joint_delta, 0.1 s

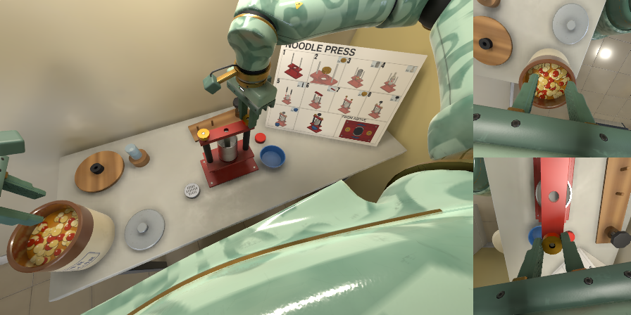R joints 106 49 -105 122 -117 96 -58, 402 -194 220, 0 1 -100, 98 19 0, 27. L joints 69 61 -55 131 138 -136 24, 362 262 252, 0 0 -100, -100 6 0, 41. Torso joints 346. Base. Head -26 60. Camera 123 -28 585, 45 -22 -87, -43 -90 0

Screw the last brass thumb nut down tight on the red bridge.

R474504529499479529742473 L501499499500500500501500 B500500500
